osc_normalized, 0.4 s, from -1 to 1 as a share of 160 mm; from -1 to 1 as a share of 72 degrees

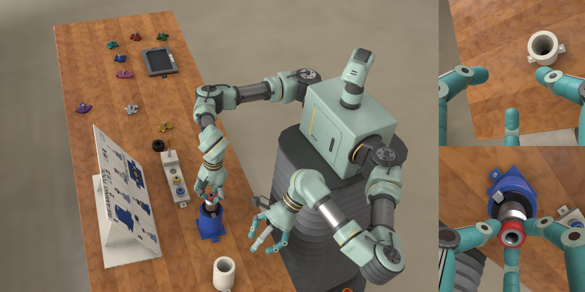R 513 -15 181, 0 0 -100, 17 -99 0, 26, tips 0 -22 146, 19 11 146, -17 9 146. L 493 255 249, 60 5 -80, 1 -100 -6, 58, tips 0 37 147, 32 -19 147, -32 -18 147. Base. Camera 1001 939 1510, -33 -62 -71, -90 44 3

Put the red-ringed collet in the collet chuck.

[0.000, 0.000, 0.000, 0.000, 0.000, 0.000, 0.50, 0.000, -0.069, 0.010, 0.073, 0.040, 0.017, -0.072, 0.041, 0.014, 0.000, 0.000, 0.000, 0.000, 0.000, 0.000, 0.19, 0.000, 0.000, 0.000, 0.000, 0.000, 0.000, 0.000, 0.000, 0.000, 0.000, 0.000, 0.000]
